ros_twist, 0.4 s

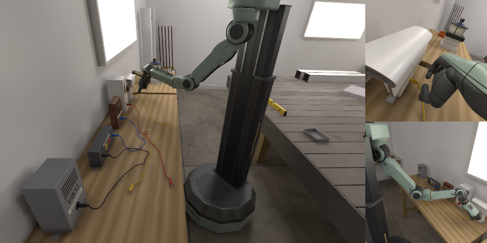R 300 -719 65, 27 -19 -94, -57 -82 0, 9, tips 23 36 129, 24 75 131, 8 52 82, -13 50 72. Base. Camera 965 644 627, -56 -67 -49, -78 62 4

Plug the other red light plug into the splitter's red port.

twist: {linear: {x: -0.010, y: 0.009, z: 0.005}, angular: {x: -0.01, y: -0.01, z: 0.00}}
gripper: {position: 0.011}
thumb: {thumb_x: -0.003, thumb_y: 0.000, thumb_z: 0.001}
index: {index_x: 0.000, index_y: 0.000, index_z: 0.000}
middle: {middle_x: -0.001, middle_y: 0.003, middle_z: 0.010}
ring: {ring_x: 0.000, ring_y: -0.006, ring_z: 0.014}
cmd_vel: {linear: {x: 0.000, y: 0.000}, angular: {z: 0.000}}
